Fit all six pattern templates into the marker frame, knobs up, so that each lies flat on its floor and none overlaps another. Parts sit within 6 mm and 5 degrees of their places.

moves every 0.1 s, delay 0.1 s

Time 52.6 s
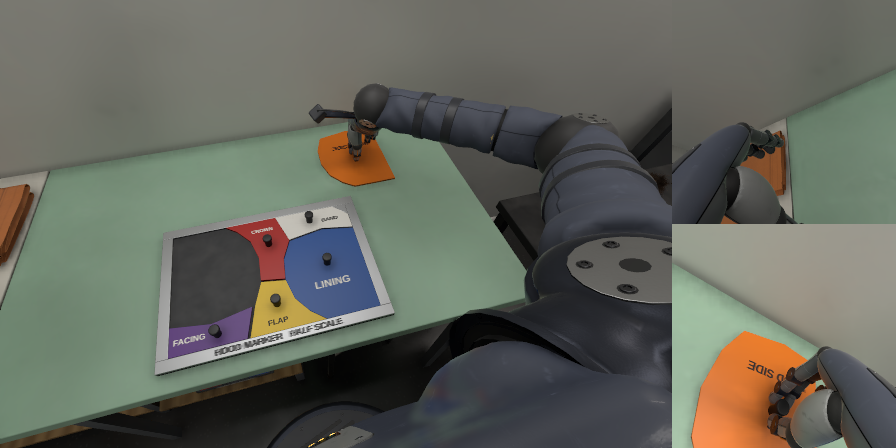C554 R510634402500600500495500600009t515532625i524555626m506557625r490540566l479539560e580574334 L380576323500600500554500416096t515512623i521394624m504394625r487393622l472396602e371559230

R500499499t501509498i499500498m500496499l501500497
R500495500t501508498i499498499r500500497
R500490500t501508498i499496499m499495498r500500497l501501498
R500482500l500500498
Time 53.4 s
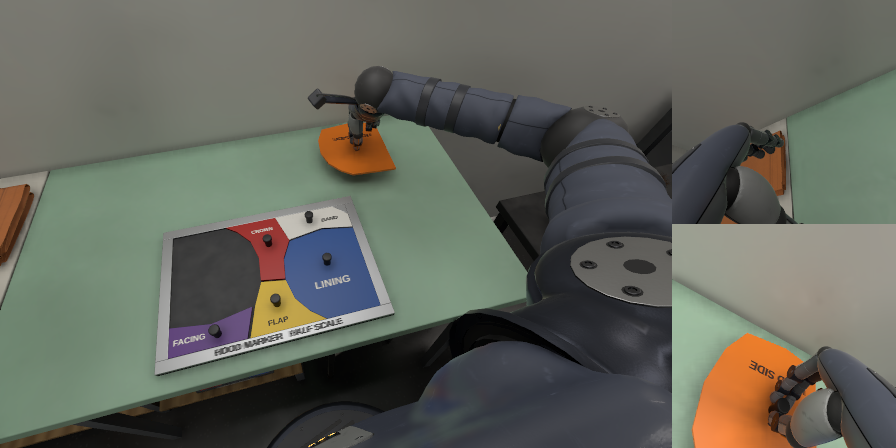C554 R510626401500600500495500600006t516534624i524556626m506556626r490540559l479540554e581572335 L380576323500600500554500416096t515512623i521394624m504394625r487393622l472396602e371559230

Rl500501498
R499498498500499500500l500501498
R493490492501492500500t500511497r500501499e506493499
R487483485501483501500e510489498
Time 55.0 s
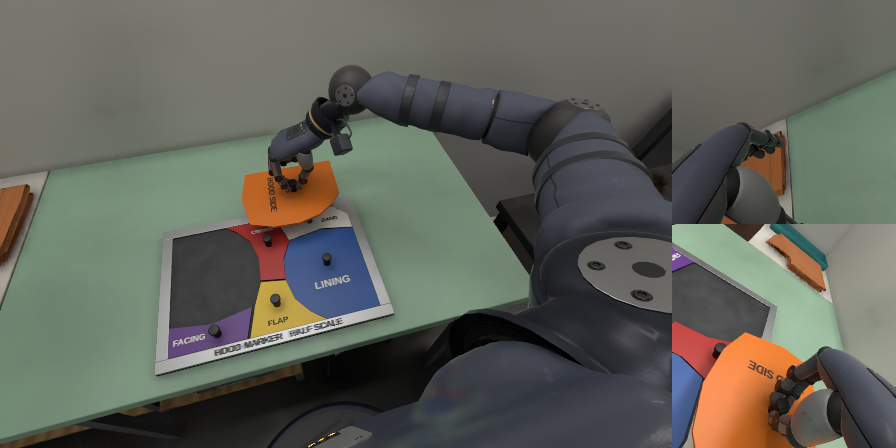C554 R475620360496600498401496488006t515535624i524556626m507555626r490542556l478541551e576571337 L380576323500600500554500416096t515512623i521394624m504394625r487393622l472396602e371559230

R470500465499460502500
R470499465499459502500
R470499465499459501500e445504508
R469499465499460500500
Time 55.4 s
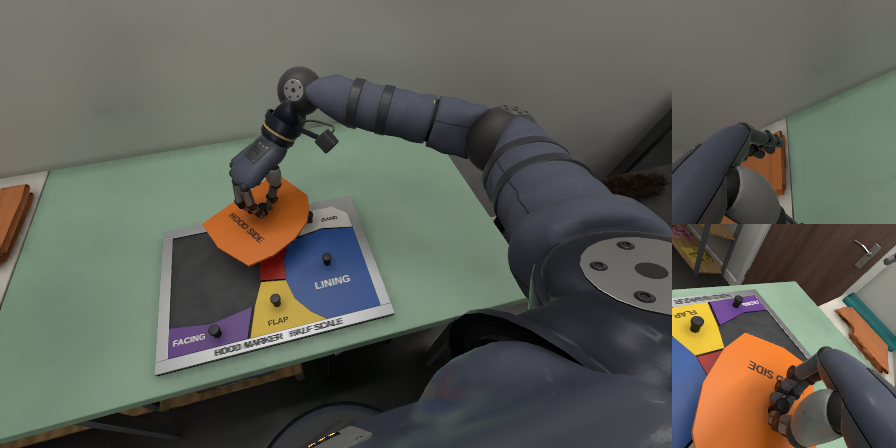C554 R462620344496600494425493434006t515535624i524556626m507555626r490542556l478541551e557576341 L380576323500600500554500416096t515512623i521394624m504394625r487393622l472396602e371559230

R469499465499460500500i499495498m499492496r500501500
R470499465499460501500
R472499467499463501500
R475500471499467500500
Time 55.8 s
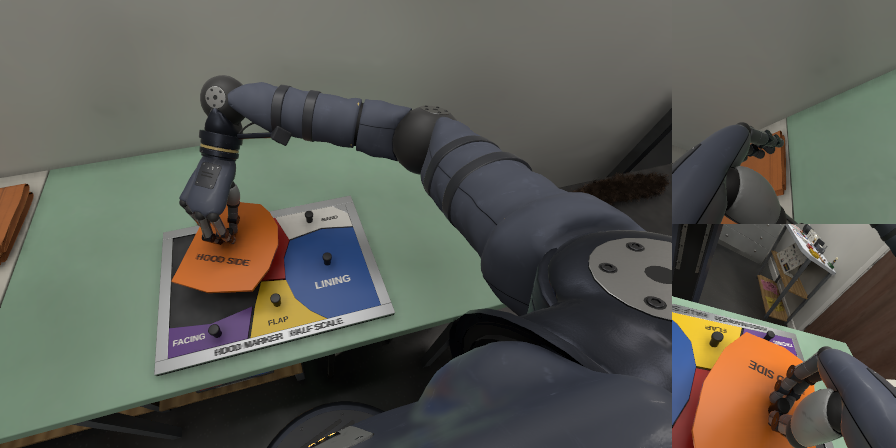C554 R449620329500600491475492404006t515535624i524555625m506555626r490543556l478541551e531576341 L380576323500600500554500416096t515512623i521394624m504394625r487393622l472396602e371558230

R481504477500474499500e455494487
R487509484500482500500e469496489
R493516492500491500500
R498520498
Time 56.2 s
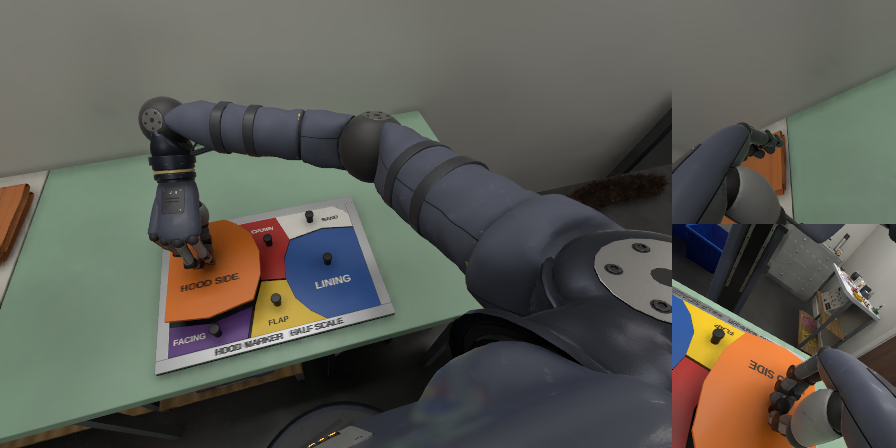C554 R442623320503600491509491401005t515535624i524555625m506555625r490543556l478541551e511575336 L380576323500600500554500416096t515512623i521394624m504394625r487393622l472396602e371559230

R501515500
hold
hold
hold
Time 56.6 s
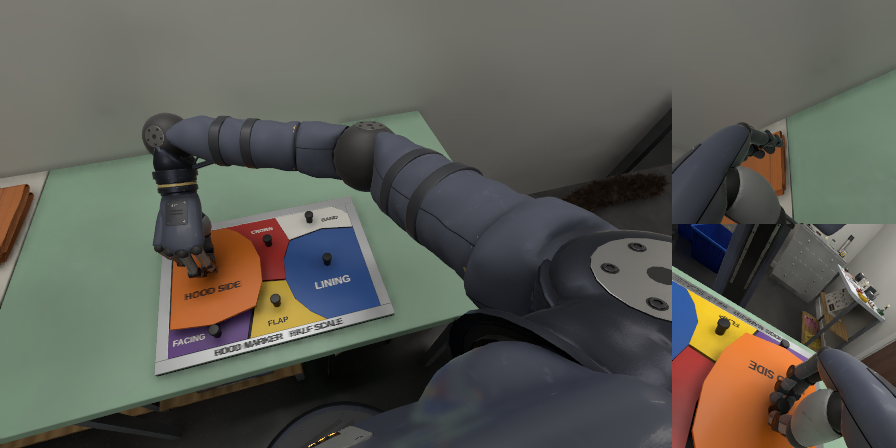C554 R442628320504600491510491401005t515535624i524555625m506555625r490543556l478541551e509577334 L380576323500600500554500416096t515512623i521394624m504394625r487393622l472396602e371559230

hold
R500502501
R500505501500501500500
R500506500
